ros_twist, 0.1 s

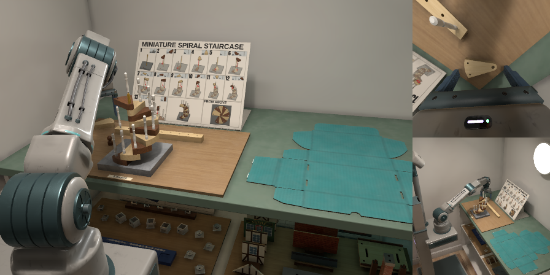R 696 277 50, 0 0 -100, -70 71 0, 104. Camera -319 -363 511, 87 22 -44, 23 -97 -3

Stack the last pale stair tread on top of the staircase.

twist: {linear: {x: 0.004, y: 0.000, z: -0.070}, angular: {x: 0.00, y: 0.00, z: 0.00}}
gripper: {position: 0.104}
